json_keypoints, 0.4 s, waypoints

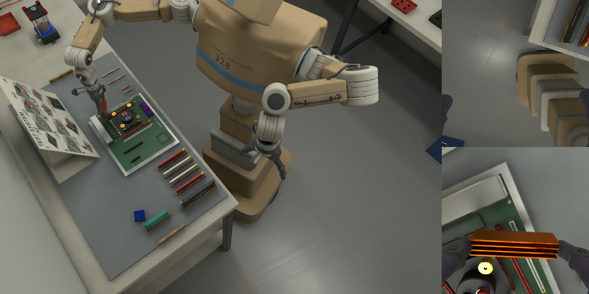R 377 -497 96, 0 0 -100, -72 -70 0, 81, tips 0 -51 146, 0 47 147. L 369 254 360, 0 0 -100, 0 -100 0, 126, tips 0 75 146, 0 -74 147. Base. Camera 842 410 1388, -39 -26 -88, -54 84 0
{"right": {"points": [376.8, -496.9, 216.3, 412.7, -461.8, 96.2, 340.4, -532.4, 96.5], "thumb": [0.0, -50.5, 146.0], "index": [0.0, 47.1, 146.6]}, "left": {"points": [369.2, 253.3, 480.4, 368.9, 180.5, 360.2, 369.1, 326.6, 360.6], "thumb": [0.0, 74.6, 146.0], "index": [0.0, -74.0, 146.6]}, "base": [0.0, 0.0, 0.000]}

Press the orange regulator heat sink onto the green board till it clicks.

{"right": {"points": [427.2, -433.8, 210.9, 444.4, -393.9, 91.0, 410.2, -473.4, 90.9], "thumb": [0.0, -17.4, 141.2], "index": [0.0, 2.9, 135.6]}, "left": {"points": [369.4, 254.1, 480.2, 369.1, 181.1, 360.3, 369.2, 327.2, 360.2]}, "base": [-0.1, -0.2, 0.000]}
